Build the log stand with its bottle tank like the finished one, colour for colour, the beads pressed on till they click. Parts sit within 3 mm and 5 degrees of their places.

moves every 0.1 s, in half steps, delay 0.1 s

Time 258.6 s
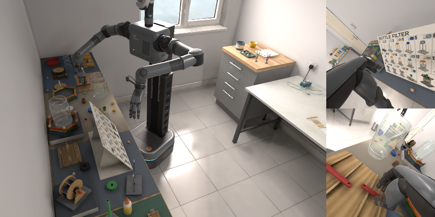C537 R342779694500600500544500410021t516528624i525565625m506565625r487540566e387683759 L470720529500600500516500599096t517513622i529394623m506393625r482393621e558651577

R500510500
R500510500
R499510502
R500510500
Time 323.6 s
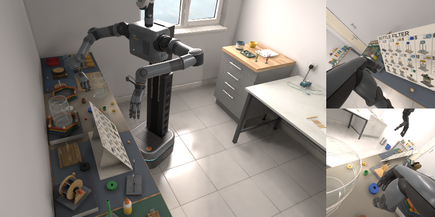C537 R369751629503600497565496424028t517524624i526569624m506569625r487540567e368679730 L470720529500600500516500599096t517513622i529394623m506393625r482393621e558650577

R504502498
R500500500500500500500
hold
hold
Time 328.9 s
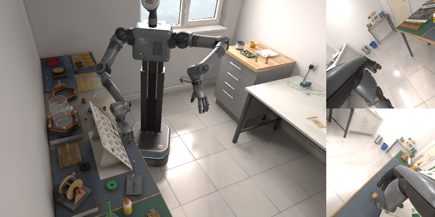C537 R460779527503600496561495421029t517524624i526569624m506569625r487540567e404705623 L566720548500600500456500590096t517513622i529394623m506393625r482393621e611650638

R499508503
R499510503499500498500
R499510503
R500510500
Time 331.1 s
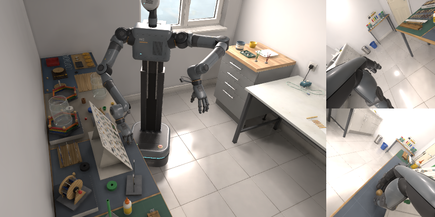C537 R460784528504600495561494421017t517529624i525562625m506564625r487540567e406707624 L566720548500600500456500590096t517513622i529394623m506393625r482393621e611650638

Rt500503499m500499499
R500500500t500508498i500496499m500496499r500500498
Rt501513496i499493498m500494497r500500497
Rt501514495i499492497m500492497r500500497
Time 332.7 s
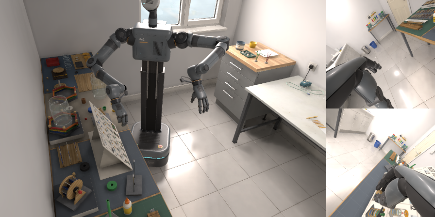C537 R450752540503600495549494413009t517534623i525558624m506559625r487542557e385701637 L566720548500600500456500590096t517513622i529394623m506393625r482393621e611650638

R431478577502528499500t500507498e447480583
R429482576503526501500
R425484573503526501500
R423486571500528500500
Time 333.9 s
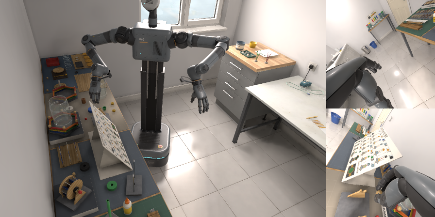C537 R398744583500600494488494401009t517533623i524558624m506559624r486543556e366681693 L566720548500600500456500590096t517513622i529394623m506393625r482393621e611650638

R405512548503530501500e516488558
R407512548501530502500e518490551
R407512548500528500500
R407512548500528500500
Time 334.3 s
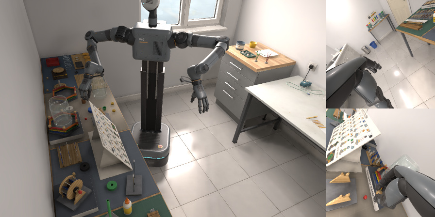C537 R378746594498600494466494406009t517533623i524558624m506559624r486543556e369678706 L566720548500600500456500590096t517513622i529394623m506393625r482393621e611650638

R405512548501528502500
R407512548501528502500
R407512548500530500500e517502526
R407512548500530500500e512500519
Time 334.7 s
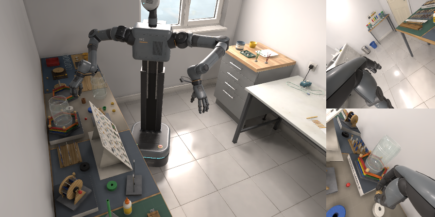C537 R357749604497600495448494415009t517533623i524558624m506559624r486543556e374678715 L566720548500600500456500590096t517513622i529394623m506393625r482393621e611650638

R406510546501528502500
R407510548501528502500
R407510548500530500500
R407510548500528500500e503506501
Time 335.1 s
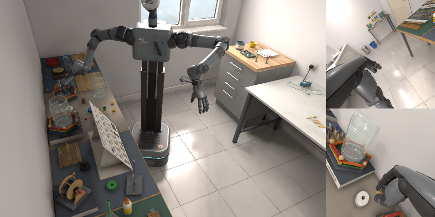C537 R337751614496600496431494428009t517533623i524558624m506559624r486543556e377679718 L566720548500600500456500590096t517513622i529394623m506393625r482393621e611650638

R408510545501528502500e499504496
R409510547501528502500e496506491
R409512547500528500500e497512488
R414518545500526500500e496516484
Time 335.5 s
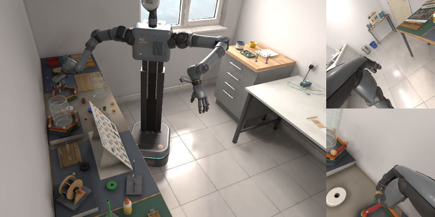C537 R317754625495600497417495445009t517533623i524558624m506559624r486543556e377680717 L566720548500600500456500590096t517513622i529394623m506393625r482393621e611650638

R425524538501524502500e494520479
R448538525501516502500e497526477
R471548514501510502500e503532480
R488546507
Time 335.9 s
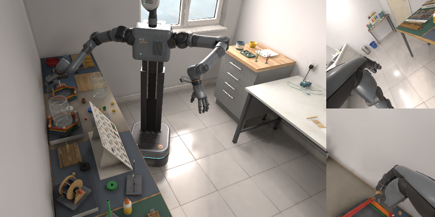C537 R300760633495600498409495459009t517533623i524558624m506559624r486543556e375684713 L566720548500600500456500590096t517513622i529394623m506393625r482393621e611650638

R498536501
R502520499
hold
hold
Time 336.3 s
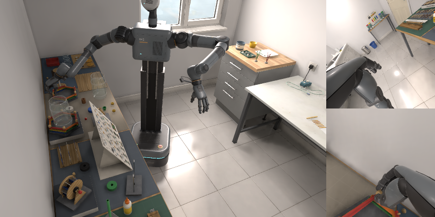C537 R299767633495600498408494461009t517533623i524558624m506559624r486543556e376689710 L566720548500600500456500590096t517513622i529394623m506393625r482393621e611650638

R500500500
R499504503
R497506503
R496508501
R498508501
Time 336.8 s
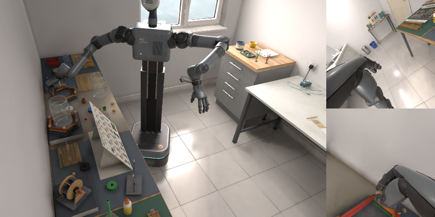C537 R299768634494600498408494461009t517533623i524558624m506559624r486543556e376690710 L566720548500600500456500590096t517513622i529394623m506393625r482393621e611650638

R498508501
R500508500
R500510500
R500510500
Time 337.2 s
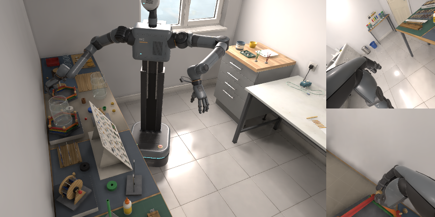C537 R298770634494600498408494461009t517533623i524558624m506559624r486543556e377691709 L566720548500600500456500590096t517513622i529394623m506393625r482393621e611650638

R498510501
R499510503
R500500500
hold
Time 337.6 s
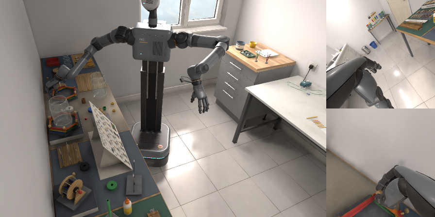C537 R298771634494600498408494461009t517533623i524558624m506559624r486543556e377692709 L566720548500600500456500590096t517513622i529394623m506393625r482393621e611650638

hold
hold
R501500502
hold
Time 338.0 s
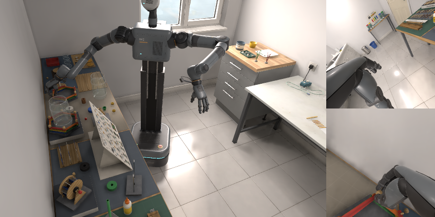C537 R298771634494600498408494461009t517533623i524558624m506559624r486543556e377692709 L566720548500600500456500590096t517513622i529394623m506393625r482393621e611650638

Rt501506498i500497499m500498499
Rt500502500i500499500m500499500
Rt500499500i500501500m500501500
Rt500499500i500501500m500501500
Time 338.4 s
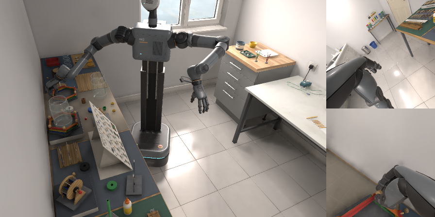C537 R298771634494600498408494461010t517533623i524558625m506559624r486543556e377692709 L566720548500600500456500590096t517513622i529394623m506393625r482393621e611650638

Rt500498500i500502500m500502500
Rt500498500i500503500m500502500
Rt500496500i501506500m500505500r500500501
Rr500499505
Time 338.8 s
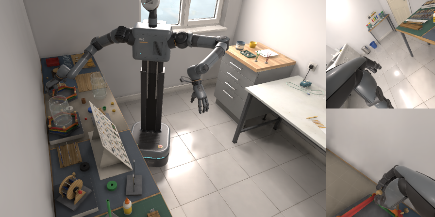C537 R298771634494600498408494461014t517531624i525560625m506562624r486543556e377692709 L566720548500600500456500590096t517513622i529394623m506393625r482393621e611650638

hold
Ri500502500r500499505
Rr500499505
Rr500499505
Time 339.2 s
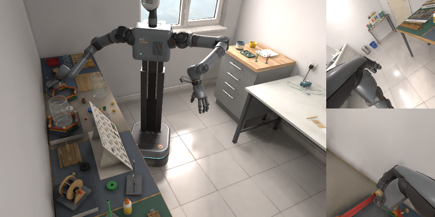C537 R298771634494600498408494461022t517528623i525566625m506566624r487541561e377692709 L566720548500600500456500590096t517513622i529394623m506393625r482393621e611650638

hold
hold
R501492502r500500501
R501482502
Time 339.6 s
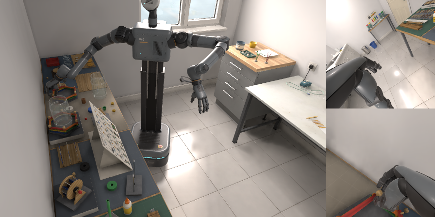C537 R298771634494600498408494461022t517528623i525566625m506566624r487540566e377692709 L566720548500600500456500590096t517513622i529394623m506393625r482393621e611650638

R501478502
R500480500
R500488500
hold
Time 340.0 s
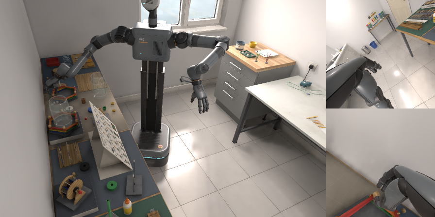C537 R298767634494600498408494461022t517528623i525566625m506566624r487540567e377689711 L566720548500600500456500590096t517513622i529394623m506393625r482393621e611650638

hold
Rt500502500i500497500m500498500
Rt500505500i500495500m500495500
hold
Rt500504500i500495500m500495500
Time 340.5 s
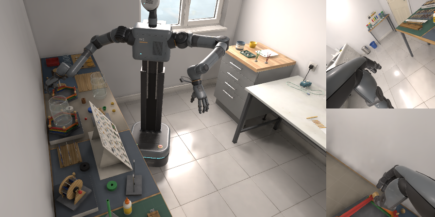C537 R298767634494600498408494461018t517529623i525564625m506564624r487540567e376689711 L566720548500600500456500590096t517513622i529394623m506393625r482393621e611650638

Rt500504500i500495500m500495500
Rt500504500i500495500m500495500
Rt500504500i499495500m500495500
Rt500504500i499495500m500495500
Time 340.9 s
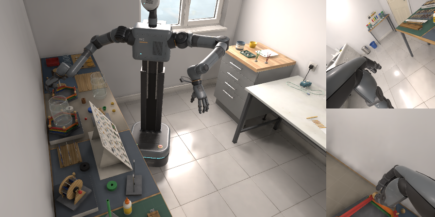C537 R298767634494600498408494461007t517535623i524558625m506557625r487540567e376689711 L566720548500600500456500590096t517513622i529394623m506393625r482393621e611650638

Rt500504500i500495500m500495500
Rt500504500
Rt500502500m500499500
R500504500t501510497i499494498m500495498r500500499
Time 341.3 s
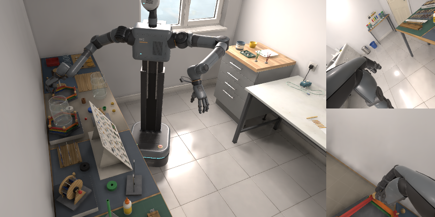C537 R298767634494600498408494461000t517539624i524553625m506552625r487540567e376689711 L566720548500600500456500590096t517513622i529394623m506393625r482393621e611650638

R500508500t503522490i499488494m500489494r500500497
R500510500t504526488i499486493m500488493
R501510502t503517493i499490496m500493496r500500497
R501510502t501507497i500495498m500498499r500500497
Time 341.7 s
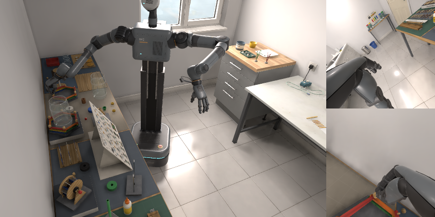C537 R298768634494600498408494461000t516543622i524551624m506548623r487540564e377690710 L566720548500600500456500590096t517513622i529394623m506393625r482393621e611650638

R501514502t500499500i500498500m500501501r500500497
R499518503t502512495i499491497m500495498r500500497
R500522500499500498500t503519492i499487495m500492496
R501526502t502515495i499490496m500495497r500501499
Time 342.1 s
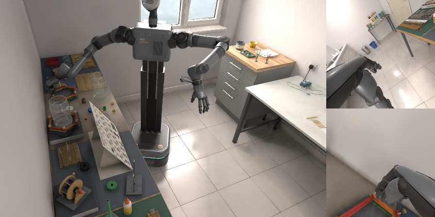C537 R298769634494600498408493461000t517542622i524552625m506548623r487541561e377691710 L567720548500600500456500590096t517513622i529394623m506393625r482393621e611650637

R499528503t501509497i499493497m500498499
R496504500t501504499i500495498m500500501r500500501
R498504501r500500502
Ri500496498m500499499r500500503
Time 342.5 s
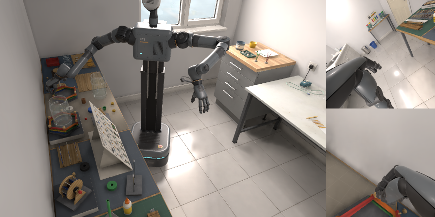C537 R299769634494600498408494461000t517542623i524552625m506548624r487541560e377691710 L567721548500600500456500590096t517513622i529394623m506393625r482393621e611650637

Rt501507498i500496498r500500502
Ri500495498m500499499
Rt501508497
R500504500t501509497i499493498m500497499
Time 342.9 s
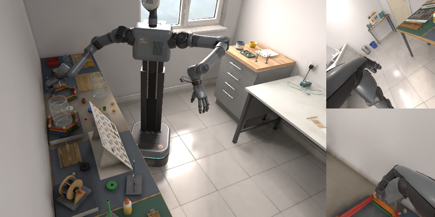C537 R298769634494600498408494461000t517542623i524552625m506549624r487541562e377691710 L566720548500600500456500590096t517513622i529394623m506393625r482393621e611650638

R503490501t501510496m500497498
R504468500500498500500t502511496i499492497m500496498r500500499
R510440494500490500500
R516422487500482500500t502512495i499491496m500495497
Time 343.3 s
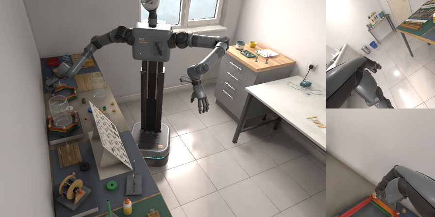C537 R299766634494600498408494460000t517543623i524552625m506549623r487541562e377689712 L566720548500600500456500590096t517513622i529394623m506393625r482393621e611650638

R521428477500472500500t502513495
R522442470500466500500t502514494i499491496m500494497r500500499
R524452467500464500500t502515494i499490496m500494497e490452506
R524454469499464498500t502516494e495472504
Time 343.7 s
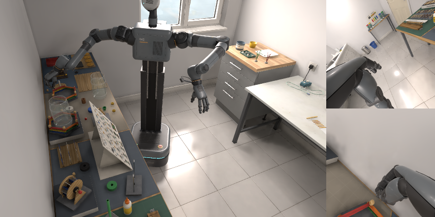C537 R303751630495600497418494444000t517543622i524552625m506548623r487541561e374676716 L566720548500600500456500590096t517513622i529394623m506393625r482393621e611650638

R522454470499462498500t502512495i499491496m500495497r500501498e500486504
R522452470500462500500t501504498i500496498m500499499r500501497e498492501
R523452471502464499500t500499500i500498500m500502501e499502498
R522454470502464499500r500500499e500510496
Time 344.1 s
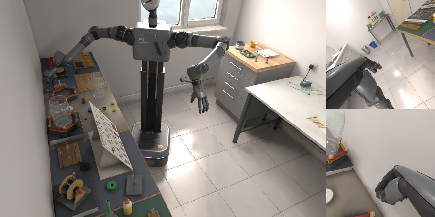C537 R308741623496600495436494423000t517543622i524552625m506549623r487542559e373672716 L566720548500600500456500590096t517513622i529394623m506393625r482393621e611650638

R524454469500462500500i500498499r500500501e498518490
R522454470500462500500t500501499r500500502e496522484
R522454470500464500500r500499502e490508480
R522454470500464500500r500499502
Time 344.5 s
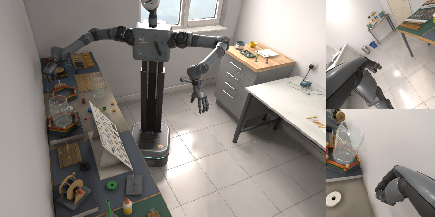C537 R313731616498600495460494409000t517541623i524552625m506550624r487542559e373676714 L566720548500600500456500590096t517513622i529394623m506393625r482393621e611650638

R523454471502464499500
R522454470502462499500
R522454470500462500500
R524452467500464500500
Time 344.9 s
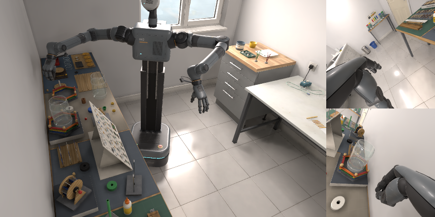C537 R318721610499600495487495401000t517541622i524552625m506550624r487541561e370674709 L566720548500600500456500590096t517513622i529394623m506393625r482393621e611650638

R522454470500466500500m500499500
R519460473500468500500
R516468481499476498500
R510480487499484498500
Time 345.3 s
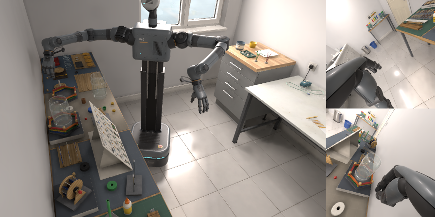C537 R323711603500600494513494401000t517541622i524552625m506549624r487541561e366672702 L566720548500600500456500590096t517513622i529394623m506393625r482393621e611650638

R504490494500492500500
R500498500
hold
hold
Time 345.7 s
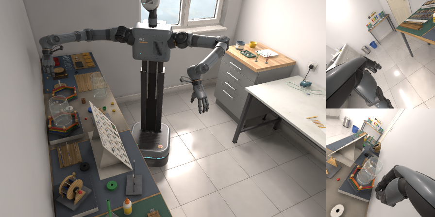C537 R324708601501600494520494402000t517541622i524552625m506549624r487541561e365671700 L566720548500600500456500590096t517513622i529394623m506393625r482393621e611650638

B500500501
B503500507
Rt500502500i500498500 B509500517
B516500530
R503500490i500497499 L504504494 B521501542
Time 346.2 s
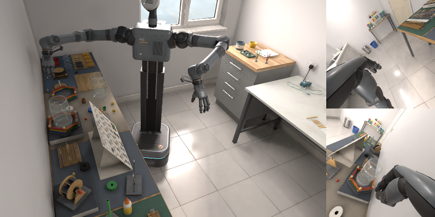C537 R326708598501600494522494403000t517541622i524553625m506549624r487541561e365671696 L568720548500600500454500589096t517513622i529394623m506393625r482393621e612650638

B526501553
L506504498 B530502561
R504500499 B534502566
R504500499 B536503571
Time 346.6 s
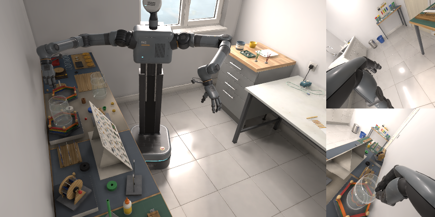C537 R341708562502600494536494407000t516541623i524552625m506549624r487541561e365671666 L589720550500600500441500581096t517513622i529394623m506393625r482393621e618650646

B538503574
B540503578
B540503577
B540503576
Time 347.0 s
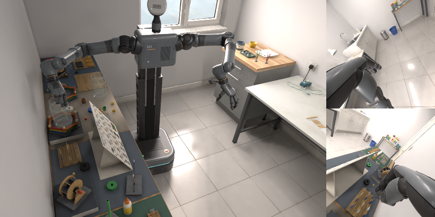C537 R375708515503600495556494418000t517541623i524552625m506549624r487541561e375671622 L619720560500600500424500565096t517513622i529394623m506393625r482393621e625650660

B538503573
B535503567
B532502561
B528502551
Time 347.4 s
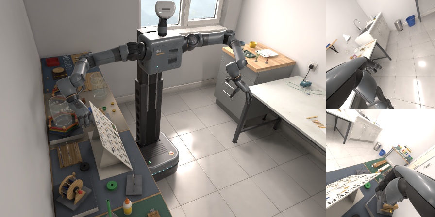C537 R418708477504600496574494433000t517541623i524552625m506549624r487541561e394671581 L646721575500600500412500547096t517513622i529394623m506393625r482393621e629650675

R497498503 B523501543
R495498502i500498499 B517501534
L496496500 B512501523
R494498504 B506501512
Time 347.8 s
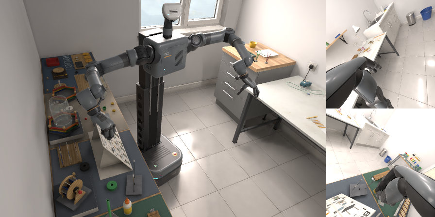C537 R448708459504600497582495443000t517541623i524552625m506549624r487541561e409671559 L660721587500600500406500534096t517513622i529394623m506393625r482393621e630650683

R494500504 L496498498 B505501499
L496498500 B511501486
R498500499 B522500470
R502502494 L503504493 B533499453
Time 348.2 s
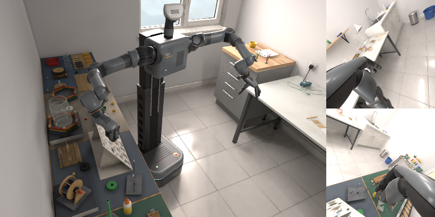C537 R451708457505600496583494444000t517541623i524552625m506549624r487541561e412671555 L662720586500600500406500533096t517513622i529394623m506393625r482393621e632650681

R504504491 L507506488 B542498439
L504504489 B549497431
R497504497 B554496425
L495498497 B556496422
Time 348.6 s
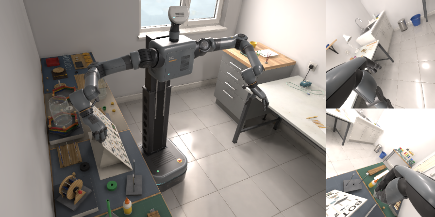C537 R435708453504600496573494432000t517541623i524552625m506549624r487541561e411671557 L663721549500600500412500548096t517513622i529394623m506393625r482393621e648650648

L496498499 B556496423
B552496428
B547496435
B540497446
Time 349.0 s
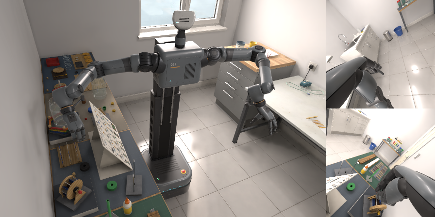C537 R410708455503600495556494417000t517541623i524552625m506549624r487541561e411671562 L654721496500600500425500566096t517513622i529394623m506393625r482393621e661651597

R498498504 B531498460
L501496508 B521498475
R502496504 B510499489
L503498510
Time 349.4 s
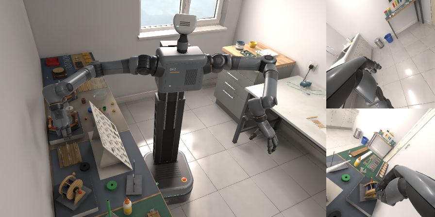C537 R395709458503600495544494411000t517541623i524552625m506549624r487541561e410671564 L643721466500600501434499575096t517513622i529394623m506393625r482393621e664651565

hold
hold
hold
R500502496
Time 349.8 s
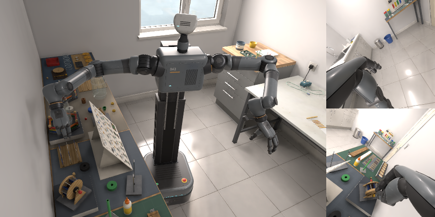C537 R396708458503600494544494411000t517541623i524552625m506549624r487541561e410671563 L643720468500600500434500575096t517513622i529394623m506393625r482393621e664650565

hold
hold
hold
hold
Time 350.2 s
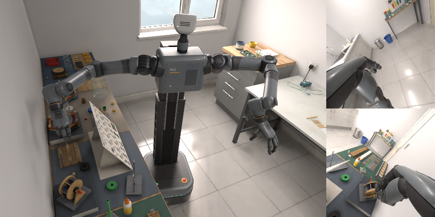C537 R395708458503600495544494411000t517541623i524552625m506549624r487541561e410671563 L643721467500600500434500575096t517513622i529394623m506393625r482393621e664650565

R498514500 B500500500
R496532500500502500500t500498500i500501500m500503500r500500501
R492556501t500491501i501509501m500512501r500500503
R488574503500504500500t499484501i501516502m500515501r500499505
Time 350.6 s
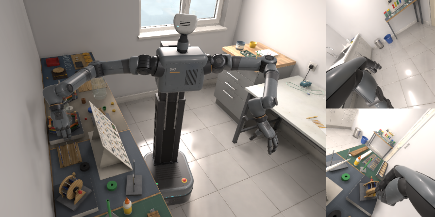C537 R395711458503600495544494410000t517541623i524553625m506550624r487541561e411672564 L643721467500600500434500575096t517513622i529394623m506393625r482393621e664650565

R487588506500506500500t500486500i501515500m500515500r500499505
R485594506i501508499e506524501
R487594506500504500500t501497500m500505500r500500501
R487594506500506500500
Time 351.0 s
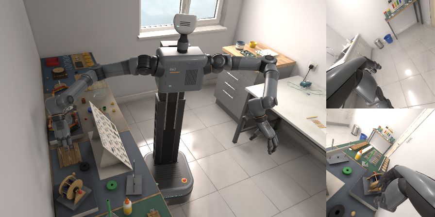C537 R392729459503600495541494409026t516526623i525568625m506567624r487540567e412678564 L643720467500600500434500575096t517513622i529394623m506393625r482393621e664650565

R487590506500506502500
R489582505500504502500
R492562503
R494538503500502500500
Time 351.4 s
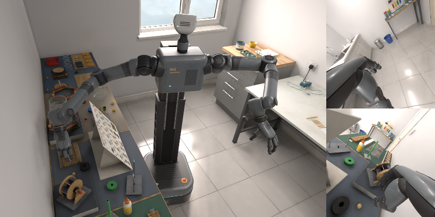C537 R390749460502600495538495408028t517525624i525569625m506569625r487540567e414685562 L643720467500600500434500575096t517513622i529394623m506393625r482393621e664650565

R496518502
hold
hold
hold
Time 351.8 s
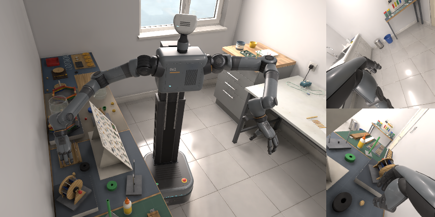C537 R389754460502600495537495407028t517525624i525569625m506569625r487540567e415688561 L643720467500600500434500575096t517513622i529394623m506393625r482393621e664650565

hold
hold
Re492478499
R502498498e481450494
Re478436489
